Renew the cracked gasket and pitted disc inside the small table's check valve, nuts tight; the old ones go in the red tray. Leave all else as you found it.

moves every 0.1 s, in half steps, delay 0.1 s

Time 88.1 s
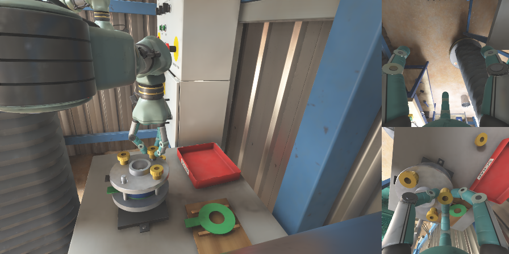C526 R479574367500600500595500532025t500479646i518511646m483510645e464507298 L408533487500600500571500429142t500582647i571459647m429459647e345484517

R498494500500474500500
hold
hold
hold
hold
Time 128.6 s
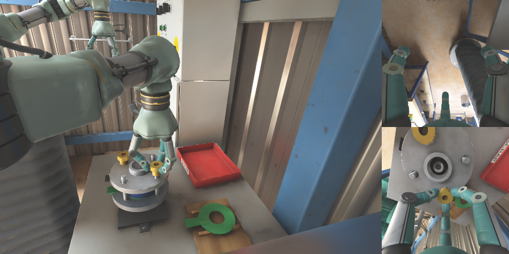C526 R484573348500600500596500528025t500478646i519510646m484510646e455516284 L408533487500600500571500429142t500582647i571459647m429459647e345484517

hold
hold
Ri481490490m514490492
hold
R496494501
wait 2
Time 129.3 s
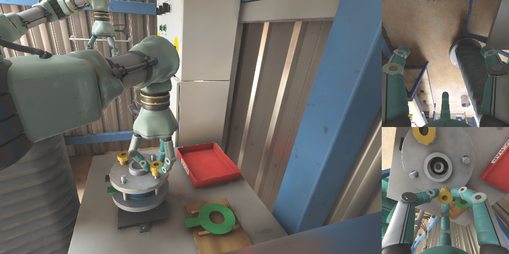C526 R484573348500600500596500528025t500478646i518510646m483510646e455516284 L408533487500600500571500429142t500582647i571459647m429459647e345484517

hold
R496494501
R496490501
R496484501
R496478501
R496470501
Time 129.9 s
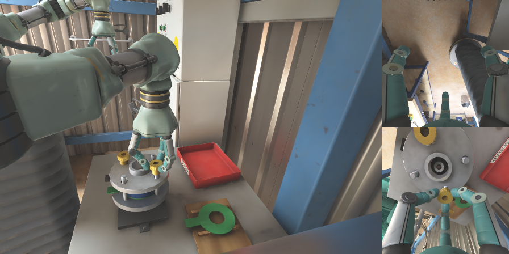C526 R484572348500600500596500528025t500478646i518510646m483510646e455515284 L408533487500600500571500429142t500582647i571459647m429459647e345484517

R497462503500504500500
R497456513500516500500
R496460528500536500500
R493474553500572500500e532494546
R490490578500602500500e545502564
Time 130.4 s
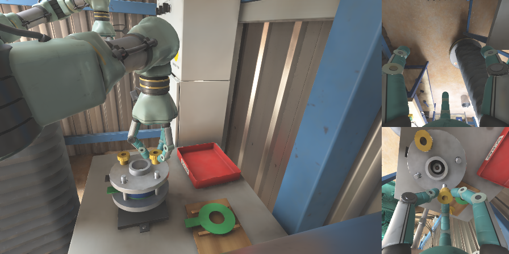C526 R484565350500600500599500516025t500478646i518510646m483510646e456513285 L408533487500600500571500429142t500582647i571459647m429459647e345484517

R487502593500624500500
R487508601500634500500
R487512601500640498500
R487518599500640500500
R485532591500640500500
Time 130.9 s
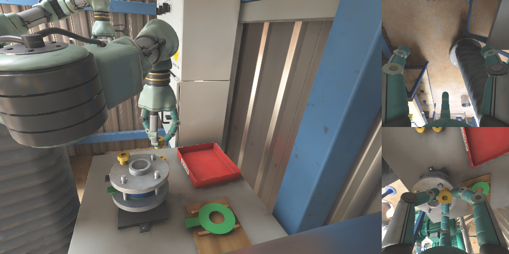C526 R483566369500600500576500436025t500478646i518510646m483510646e465516299 L408533487500600500571500429142t500582647i571459647m429459647e345484517

R487548583500640500500
R489566570500640498500t501514493
R491576563500640498500
R490582559502640498500e501592561
R491582555502636500500
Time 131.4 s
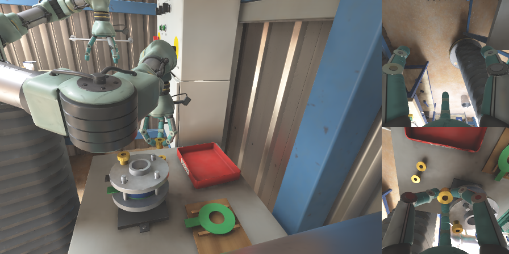C526 R481578385500600499490499400025t500478646i518510646m483510646e470527315 L408533487500600500571500429142t500582647i571459647m429459647e344484517

R491580543502612500500
R492576530500584500500e491560535
R496566517500550498500e492542520
R497560507e492532512
R498554502e491528506
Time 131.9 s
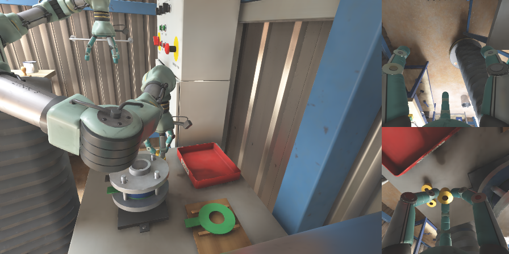C526 R480594392500600500432500426025t500478646i518510646m483510646e469542323 L408533487500600500571500429142t500582647i571459647m429459647e344484517

R498552500e493522504
R498550498e495516503
R498548498e495516503
R498540498e495516503
R498530498
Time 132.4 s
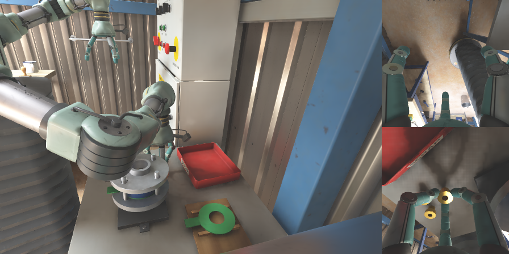C526 R480605392500600500431500428025t500479645i518510646m483509646e467546323 L408533487500600500571500429142t500582647i571459647m429459647e344484517

R498518498
hold
Rt501513494i482489489m515492492
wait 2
Rt500507498i491494496m508496497
Rt500499500i500500501m501500500
Rt500498500i501501500m499501500
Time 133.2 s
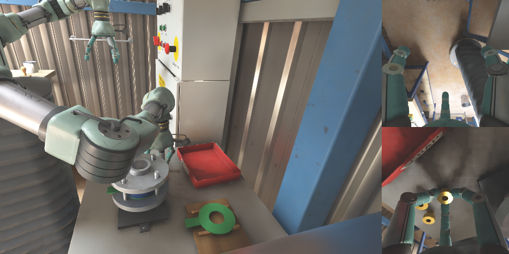C526 R480608392500600500431500428026t500478646i518511646m482510646e467548323 L408533487500600500571500429142t500582647i571459647m429459647e344484517

Rt500497500i502501500m498501500
Rt500497500i503502500m497502500
Rt500496500i505503500m495503500
Rm495503500
hold
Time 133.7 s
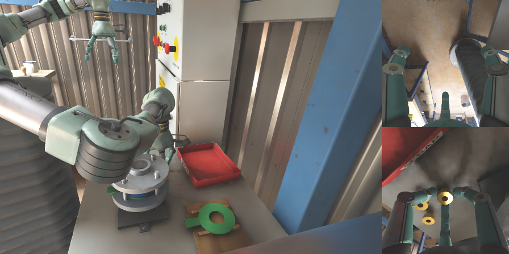C526 R480609392500600500431500428036t500473646i522513646m478512646e467548323 L408533487500600500571500429142t500582647i571459647m429459647e344484517

Ri502501500
hold
Rt500499500m499501500
hold
R498492500
R498486500
R498476498
R498466498
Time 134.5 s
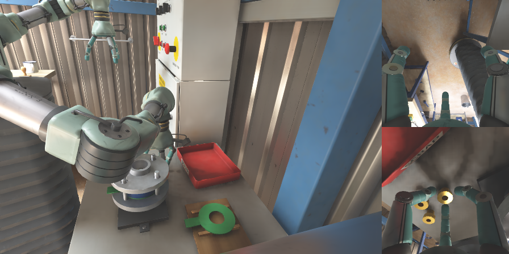C526 R480608393500600500431500428042t500471646i525515646m475514646e467548323 L408533487500600500571500429142t500582647i571459647m429459647e344484517

R498454498
R498444498
R498434498
R498430500
R500430500
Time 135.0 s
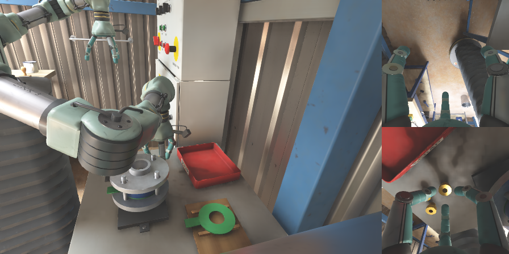C526 R480599392500600500431500428042t500471646i525515646m475514646e469543323 L408533487500600500571500429142t500582647i571459647m429459647e344484517

R498430500
R497426497500512502500
R494418493500536500500
R491414486500568500500
R485412479500602500500e506462490
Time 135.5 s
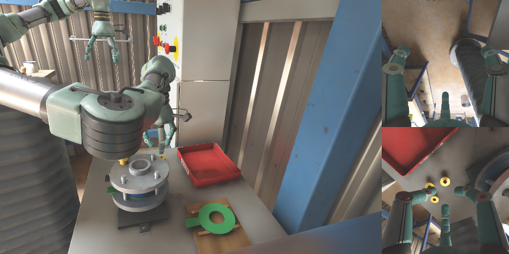C526 R480585392500600500426500432042t500471646i525515646m475514646e471535323 L408533487500600500571500429142t500582647i571459647m429459647e344484517

R476416466500626500500e503458477
R469424453500638500500e499458465
R461436441500644502500e492472455
R457448432500646502500e487480448
R451462427500646502500e481494443
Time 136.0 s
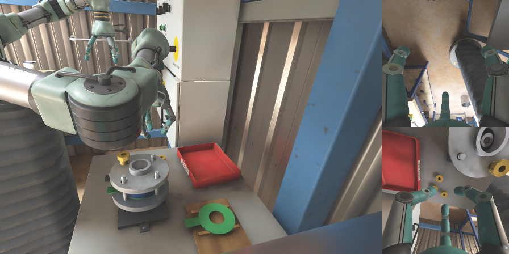C526 R475569385500600500400500508042t500471646i525515646m475514646e471527317 L408533487500600500571500429142t500582647i571459647m429459647e344484517

R450478421498646500500
R448490419498646500500
R448498419498644500500
R451506427500632500500e467514433
R460518439500610500500e468508437
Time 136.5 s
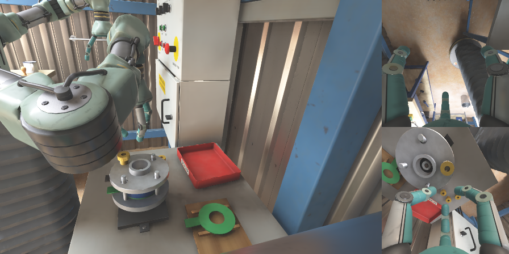C526 R466565370500600500454500589042t500471646i525515646m475514646e466529304 L408533487500600500571500429142t500582647i571459647m429459647e345484517

R470532455500580500500e473510449
R482544473500546502500
R489548488
R495542497
R498530500500502500500
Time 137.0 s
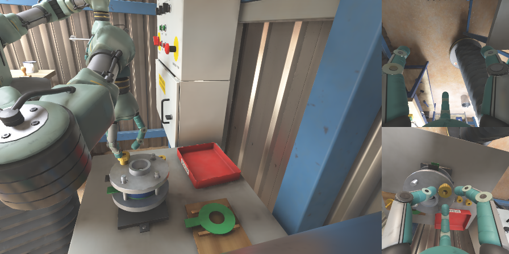C526 R460571361500600500505500600042t500471646i525515646m475514646e460532294 L408533487500600500571500429142t500582647i571459647m429459647e345485516

hold
hold
hold
hold
hold
hold
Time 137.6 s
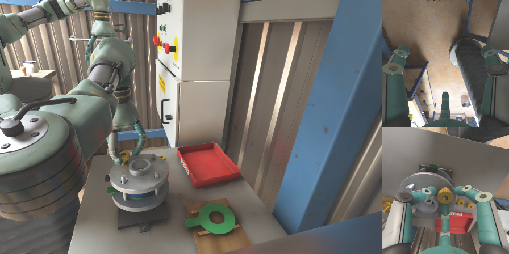C526 R460576361500600500506500600042t500471646i525515646m475514646e459534293 L408533487500600500571500429142t500582647i571459647m429459647e345485516

hold
hold
R498498498
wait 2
R498498500t500506500i494496500m506497500
Rt500504501i498499500m503499500
Rt500504499i493496498m507496498
Rt500503500i496498500m504498500
Rt500504501
Rt500503501i502501501m502499501
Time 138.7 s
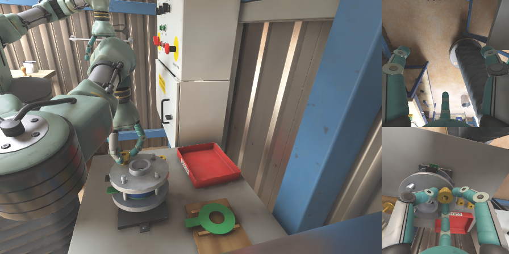C526 R460576361500600500506500600030t500476646i520511646m480511645e459534293 L408533487500600500571500429142t500582647i571459647m429459647e345485516

Rt500501500i498499500m501499500
Rt500506497i491495496m508495496
Rt500510495i486492493m513492493
hold
Rt500511496i487492494m513492494
Rt500511496
R498496498500478500500i486492494m513492494
R498498498500434500500t500511495
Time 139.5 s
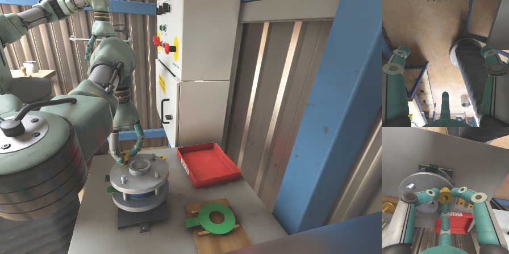C526 R460576361500600500506500600026t500479646i518510646m482510646e459534293 L408533487500600500571500429142t500582647i571459647m429459647e345485516

R498498500500392500500t500512495i486492493m514492493
R498498500500364500500i486491493m515492493
R498498500500352500500
R498498500500348500500i485490492m516492492
R498498500502348500500t500513494
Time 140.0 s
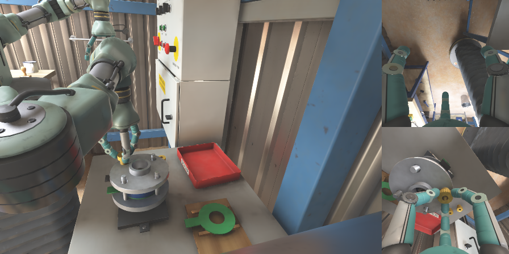C526 R460576361500600500442500581025t500479646i517511646m482510646e460530293 L408533487500600500571500429142t500582647i571459647m429459647e345485516

R498498500502348500500i484489491m517491491
R498498500502348500500t500515493i483489490m518490490
R498498500500346500500
R498498500500346500500
R498498500500346500500
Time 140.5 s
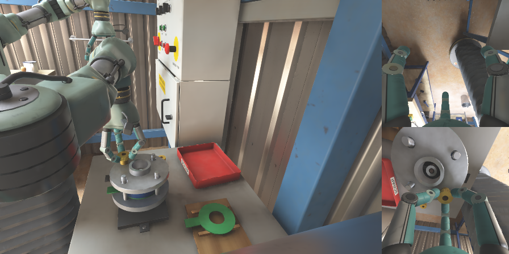C526 R460576361500600500401500490025t500479646i518511646m482510646e460525292 L408533487500600500571500429142t500582647i571459647m429459647e345485516

R498498500500348500500
R498498500502348500500
R498498500502346500500
R498498500502346500500
R498498500500346500500
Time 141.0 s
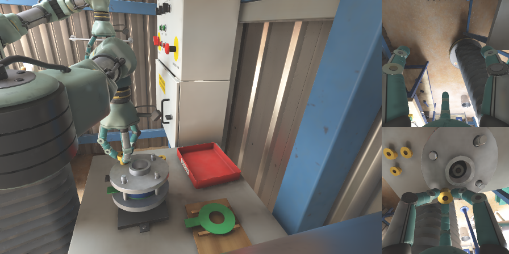C526 R460576361500600500460500408025t500479646i517511646m482510646e460521291 L408533487500600500571500429142t500582647i571459647m429459647e345485516

R498498500500348500500
R498498500500348500500
R498498500500346500500
R498498500500346500500
R498498500500346500500i484488491m519491490
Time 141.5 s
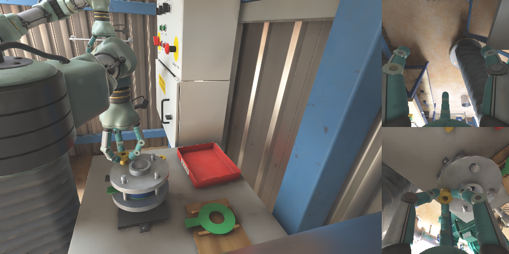C526 R460575361500600500561500421025t500479646i517511646m482510646e460518291 L408533487500600500571500429142t500582647i571459647m429459647e345485516

R498498500500348500500
R498498500500348500500
R498498500500346500500
R498500500500346500500e500480502 Le504498499
R498500500500368500500
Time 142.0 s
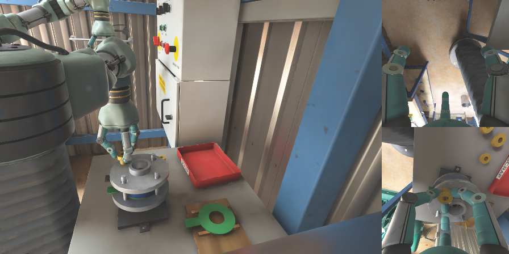C526 R460575361500600500599500514025t500479646i517510646m482510646e460515291 L408533487500600500571500429142t500582647i571459647m429459647e345485516

R498498500500412500500
hold
hold
hold
hold
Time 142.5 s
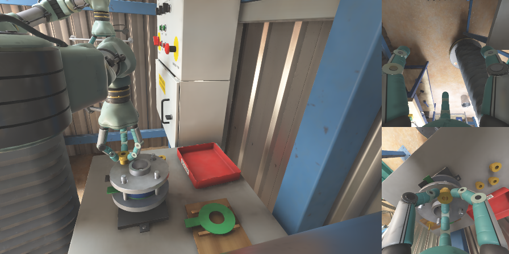C526 R460575361500600500574500567025t500479646i517510646m482510646e460513291 L408533487500600500571500429142t500582647i571459647m429459647e345484516

Rt500512495i487491494m515492493
R498500498500504500500t500505498i495496498m506497498
R498500498500514500500t500499500i501500500m499500500
R498500498500532500500t500498500i502501500m498501500
R498500498500572500500t500497500i502502500m497502500
R498498500500614500500t500497500i502502500
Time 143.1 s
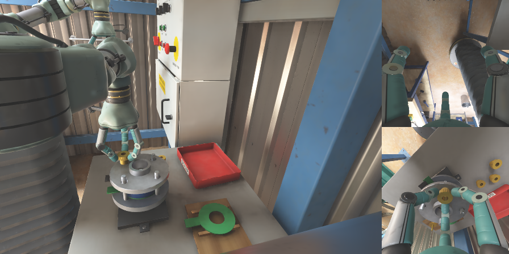C526 R460576361500600500580500560030t500477646i520511646m480511646e460513291 L408533487500600500571500429142t500582647i571459647m429459647e345484516

R498496500500642500500m498501500
R498498500500656500500i502501500m498501500
R496498499500660500500t500499500i502501500
R496498499500662500500t500499500i502501500m498501500
R498496498500662500500t500499500
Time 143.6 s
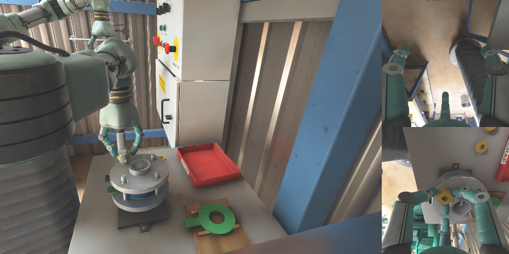C526 R460576361500600500594500466036t500474646i522513646m477513646e460516291 L408533487500600500571500429142t500582647i571459647m429459647e344484516

R498498500500662498500
R498498500500662498500t500499500i501500500
R498498500500662500500
R498496500500662500500
R498496500500662500500e501514506
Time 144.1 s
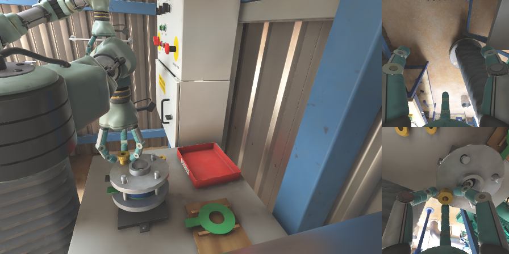C526 R460576361500600500510500401038t500472646i524513646m476513646e460520291 L408533487500600500571500429142t500582647i571459647m429459647e344484516

R496498499500662500500
R498498498500662500500
R498498498500662500500
R498498500500662500500
R498498500500662500500
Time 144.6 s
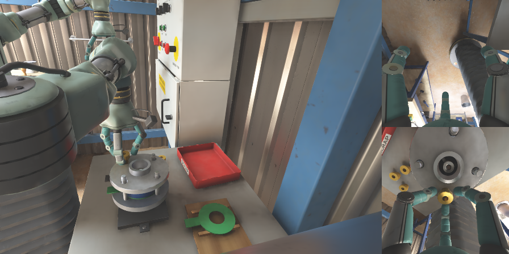C526 R460576361500600500415500448039t500472646i524514646m476514646e459523291 L408533487500600500571500429142t500582647i571459647m429459647e345484517

R496498501498662500500
R496498501498662500500
R498498500498662500500
R498498498500662500500
R498498498500662500500
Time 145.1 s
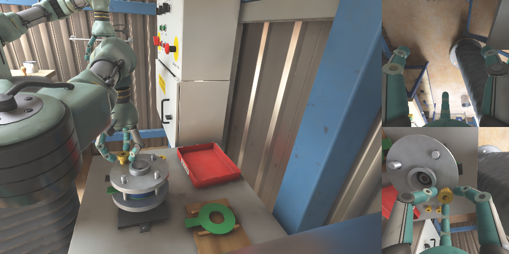C526 R460575361500600500416500554038t500473646i524514646m476513646e459528292 L408533487500600500571500429142t500582647i571459647m429459647e345484517

R498498498500662500500e500526508
R498498498500654500500
R498498500500612500500
R498498500500564500500
hold
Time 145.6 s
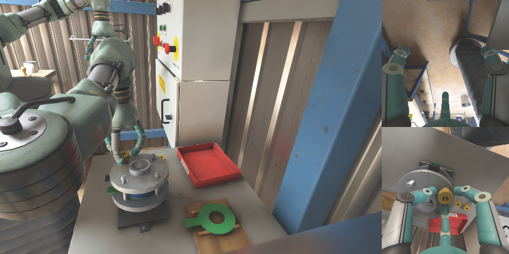C526 R460576361500600500499500600039t500473646i524514646m476513646e459533293 L408533487500600500571500429142t500582647i571459647m429459647e344484517

hold
hold
hold
R496498499500498500500t500504500i496498500m503498500
R496498499500494500500
R498498498500484500500t500504500i496498500m503498500
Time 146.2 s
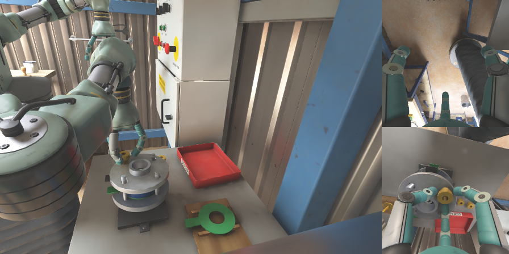C526 R460576361500600500506500600035t500474646i522513646m477513646e459534293 L408533487500600500571500429142t500582647i571459647m429459647e345484517

R498496500500468500500t500504500i496498500m504498500
R498496500500430500500t500504500i496498500
R498496500500390498500t500499500i500499500m504498500
R498496500500360498500t500503499i496497498m503498499
R498498498500346500500t500509496i489493494m510495495
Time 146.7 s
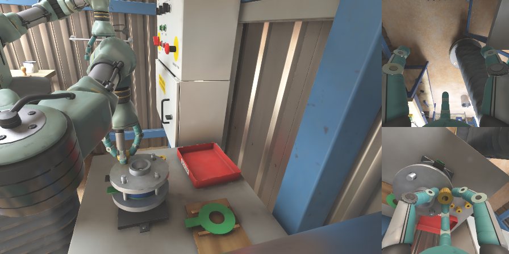C526 R460576361500600500464500593029t500477647i519512647m481511647e459532293 L408533487500600500571500429142t500582647i571459647m429459647e345484517

R498498498500340500500t500515493i482489490m516492491
R498496498500338500500t500515493i482488489m518491490
R498496500500338500500m517491491
R498496500500338500500i483488490
R498496500500338500500
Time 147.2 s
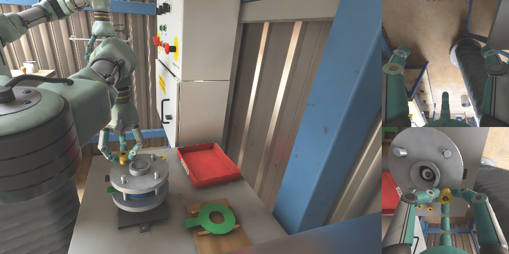C526 R460576361500600500400500510025t500479646i518511646m482510646e460526292 L408533487500600500571500429142t500582647i571459647m429459647e345484517

R498496500500338500500
R498496500500338500500
R498496500502338500500
R498496500502338500500
R498496500500336500500
